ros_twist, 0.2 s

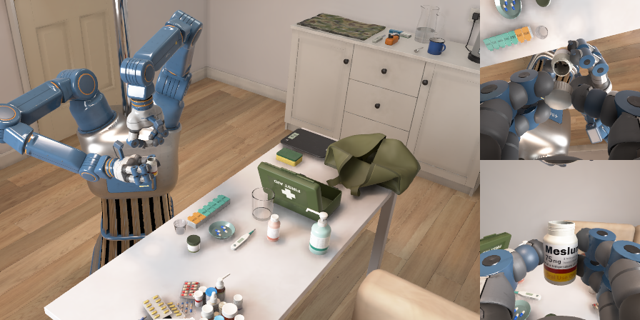R 506 85 282, 49 83 26, 87 -50 -2, 24, tips 0 -23 115, 15 23 117, -15 23 117. L 508 87 372, -2 8 -100, 55 -83 -8, 16, tips 0 22 107, 15 -15 109, -16 -20 109. Camera 1818 139 1108, -84 14 -52, 14 99 3

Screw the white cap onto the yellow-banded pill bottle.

right_twist: {linear: {x: 0.000, y: 0.000, z: 0.000}, angular: {x: 0.00, y: 0.00, z: 0.00}}
right_gripper: {position: 0.009}
right_thumb: {thumb_x: 0.000, thumb_y: 0.000, thumb_z: 0.000}
right_index: {index_x: 0.000, index_y: 0.000, index_z: 0.000}
right_middle: {middle_x: 0.000, middle_y: 0.000, middle_z: 0.000}
left_twist: {linear: {x: 0.022, y: 0.016, z: -0.097}, angular: {x: -0.05, y: 0.15, z: 0.70}}
left_gripper: {position: 0.014}
left_thumb: {thumb_x: 0.000, thumb_y: 0.000, thumb_z: 0.000}
left_index: {index_x: 0.000, index_y: 0.000, index_z: 0.000}
left_middle: {middle_x: 0.000, middle_y: 0.000, middle_z: 0.000}
